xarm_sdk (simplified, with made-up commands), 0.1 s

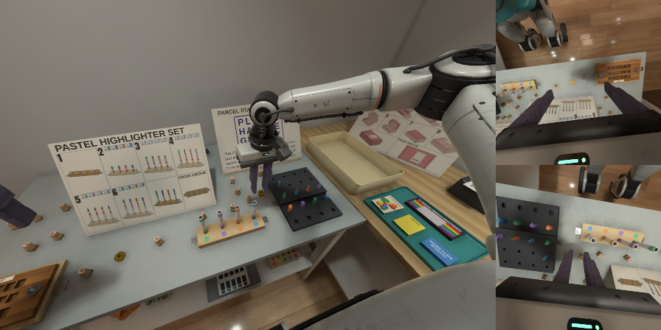R 465 -175 904, -1 1 -100, 2 100 1, 26. L 380 315 1093, 0 0 -100, 0 100 0, 128. Base. Head -19 42. Camera 149 -27 1313, 70 -24 -67, -33 -95 0
right.set_servo_cartesian([464.6, -174.6, 904.4, 179.6, -0.3, 179.0])
right.set_gripper_position(171)
left.set_servo_cartesian([379.8, 314.5, 1093.1, -180.0, 0.1, -179.9])
left.set_gripper_position(850)
base.move(0.0, 0.0, 0.0)
head.move(-19.0, 42.1)

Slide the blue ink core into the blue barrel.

right.set_servo_cartesian([485.4, -219.4, 890.5, 179.9, -0.3, 179.0])
left.set_servo_cartesian([379.8, 314.8, 1093.0, -180.0, 0.0, -179.9])
base.move(-0.1, 0.1, 0.0)
head.move(-18.8, 42.0)
